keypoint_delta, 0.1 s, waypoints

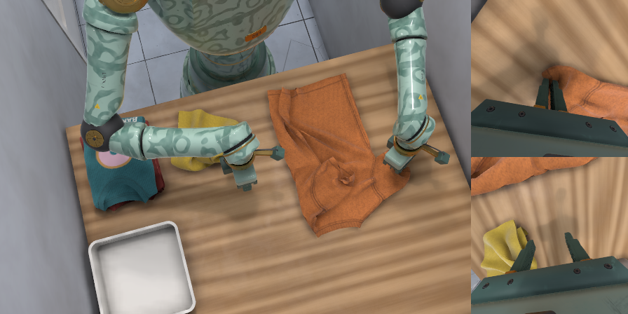R 5 1204 268, 6 99 -10, 26 -11 -96, 60. L 414 1286 307, 14 97 -20, -71 -5 -70, 6. Base. Camera 1302, -1 97 25, 100 1 0

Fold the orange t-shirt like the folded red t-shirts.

R500500500 L501502501497501498503501504 B500500500
